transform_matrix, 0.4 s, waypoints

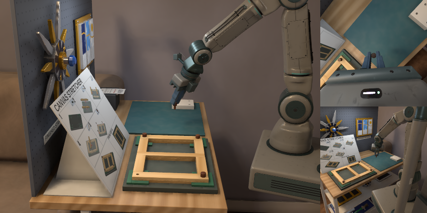R 491 45 928, 43 -13 -89, -40 -92 -6, 14. Camera 61 1344 1386, 33 -88 -33, -93 -36 2
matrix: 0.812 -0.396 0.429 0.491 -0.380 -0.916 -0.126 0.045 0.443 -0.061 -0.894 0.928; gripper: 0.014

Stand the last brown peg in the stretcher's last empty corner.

matrix: 0.865 -0.188 0.465 0.477 -0.197 -0.980 -0.029 0.193 0.461 -0.066 -0.885 0.928; gripper: 0.000
